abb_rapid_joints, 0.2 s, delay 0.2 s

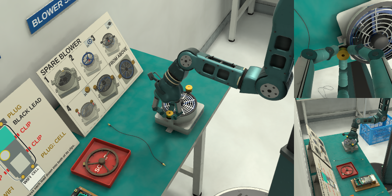R joints -26 -6 103 27 -66 136, 343 181 91, 0 0 -100, -41 -91 0, 20, tips 0 -18 152, 16 9 152, -16 9 152. Torso joints 837. Camera -400 712 1076, 61 -37 -70, -57 -82 -7
MoveAbsJ [-26.3,-6.3,102.5,26.7,-65.8,136.3], vmax, fine, tool0;
g_MoveTo 20.1;
Set_thumb [0.0,-18.0,151.9];
Set_index [16.1,9.3,151.5];
Set_middle [-16.0,9.3,151.9];
Set_torso [837.0];

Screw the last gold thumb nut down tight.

MoveAbsJ [-31.9,-8.3,104.4,9.1,-56.8,165.8], vmax, fine, tool0;
g_MoveTo 5.2;
Set_thumb [0.0,-6.0,146.4];
Set_index [1.2,1.0,143.3];
Set_middle [-0.3,0.2,143.5];
